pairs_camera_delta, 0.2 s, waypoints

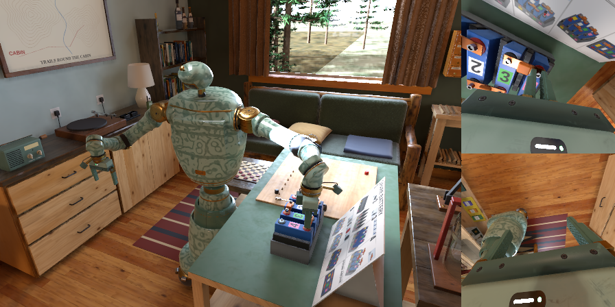R -632 135 1559, 5 87 49, -93 -14 33, 110. L 263 238 1053, 1 91 41, -23 40 -88, 9. Base. Camera 802, -2 -91 -41

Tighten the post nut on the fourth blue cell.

R: position x=+0 y=+0 z=+0 rotation rx=+0.1 ry=+0.0 rz=+0.0 | L: position x=+0 y=+0 z=+0 rotation rx=+0.5 ry=+24.6 rz=+11.3 grip=-9 | base forward=+0 left=+0 turn_left=+0.0
